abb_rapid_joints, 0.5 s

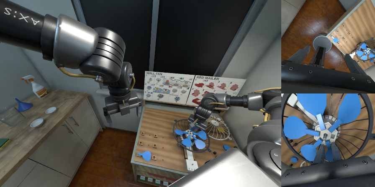R joints 82 80 -115 109 -61 -12 -1, 334 -536 983, -2 -1 -100, 89 46 -2, 22. L joints 139 -10 -113 106 -44 38 -148, 382 -62 1302, 0 0 -100, 0 -100 0, 110. Torso joints 930. Base. Head -22 39. Camera 130 -32 1637, 72 -29 -63, -37 -93 0
T_ROB_R: MoveAbsJ [82.2,79.6,-114.5,108.7,-60.8,-11.5,-0.5], vmax, fine, tool0;
T_ROB_R: g_MoveTo 21.9;
T_ROB_L: MoveAbsJ [139.1,-9.8,-113.1,106.5,-44.0,37.5,-148.0], vmax, fine, tool0;
T_ROB_L: g_MoveTo 110.0;
Set_torso [929.9];
Set_base [0.0,0.0,0.0];
Set_head [-21.8,39.0];

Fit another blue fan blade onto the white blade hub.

T_ROB_R: MoveAbsJ [85.4,81.2,-112.3,111.9,-66.4,-10.6,2.9], vmax, fine, tool0;
T_ROB_L: MoveAbsJ [139.2,-9.7,-113.0,106.6,-44.0,37.4,-148.0], vmax, fine, tool0;
